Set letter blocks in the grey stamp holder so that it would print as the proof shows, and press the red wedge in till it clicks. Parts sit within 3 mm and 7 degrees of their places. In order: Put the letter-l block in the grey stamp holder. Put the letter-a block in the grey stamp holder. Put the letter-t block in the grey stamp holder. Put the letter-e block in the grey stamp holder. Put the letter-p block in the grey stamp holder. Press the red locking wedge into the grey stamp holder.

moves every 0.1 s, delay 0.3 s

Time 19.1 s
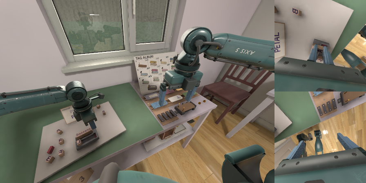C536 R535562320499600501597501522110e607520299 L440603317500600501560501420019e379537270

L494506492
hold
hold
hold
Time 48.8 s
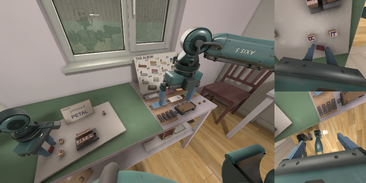C536 R535562320499600501597501523110e607520299 L398616299500600500515500401035e364543234

hold
hold
hold
hold
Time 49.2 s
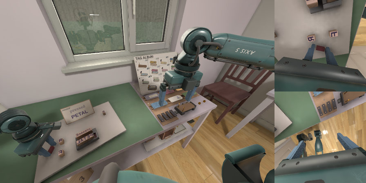C536 R535562320499600501597501523110e607520299 L398617299500600500515500401027e364543234

hold
L501493500
L503486501
L512478505500497500500
Re499500500 L524474509500494500500e503490517
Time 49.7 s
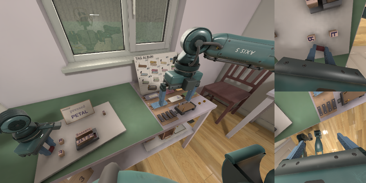C536 R535562320499600501597501523110e607520299 L398615299500600500515500401027e364543234

L538478514500489500500e507490531
L548486518500485500500e512494543
L553493521500484499500e518495550
L553498520500484499500
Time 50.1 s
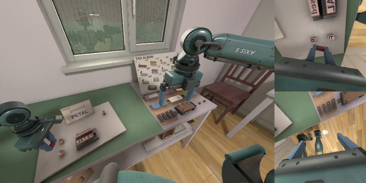C536 R535562321499600501597501522110e607520299 L406606302499600500521500402027e365539242

L549501518500485500500
L543503516500487500500
L535504513500490499500
L526504510501494499500e515500520
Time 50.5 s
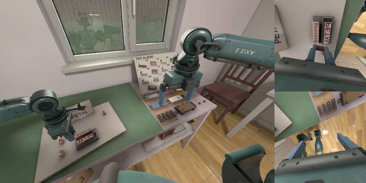C536 R535562320499600501597501522110e607520299 L431604311499600500546500411027e374538263

L517505506
L509506504500499500500
L504504501
hold
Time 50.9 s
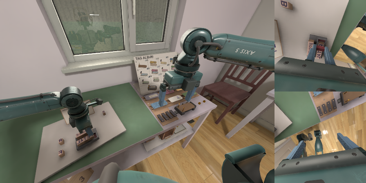C536 R535562320499600501597501523110e607520299 L444606315500600500555500416027e382539273

L500500500
hold
hold
hold
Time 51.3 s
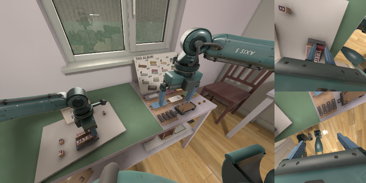C536 R535562320499600501597501523110e607520299 L445607316500600500555500417027e383540274

L499503499
L498506499
L498509499
L499510500
L500509500
L500508500501500500500
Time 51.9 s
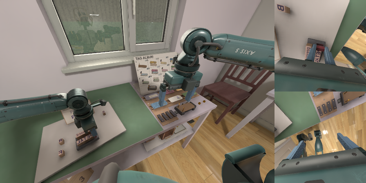C536 R535562320499600501597501522110e607520299 L444609315500600500555500417027e382541274

L499507500
L499506499
L499506500
L500507500
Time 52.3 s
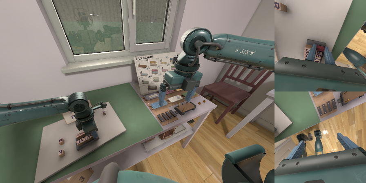C536 R535562320499600501597501522110e607520299 L444613315500600501555500417027e382543274

L500508500
L500510500
hold
hold
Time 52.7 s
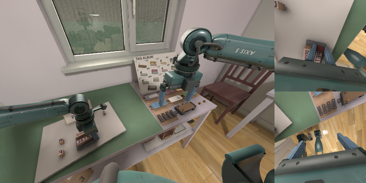C536 R535562321499600501597501523110e607520299 L444614316500600501555501417027e382543274

L499512500
L499514499
L499515499
L499516499
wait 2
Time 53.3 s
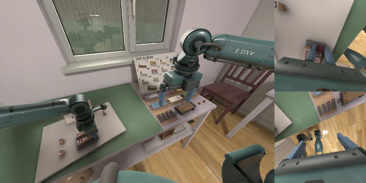C535 R535562321499600501597501523110e607520299 L444614316500600501555501417027e382544274

L499518498
L499520498
L498521498
L498521498
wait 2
L499513499
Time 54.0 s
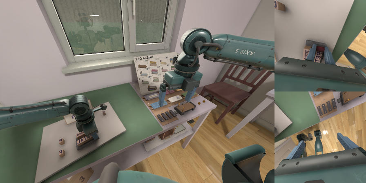C535 R535562321499600501597501522110e606520300 L444615316500600502555502417027e382544274

L499505499
L499500500
L499497500
hold
L500497501
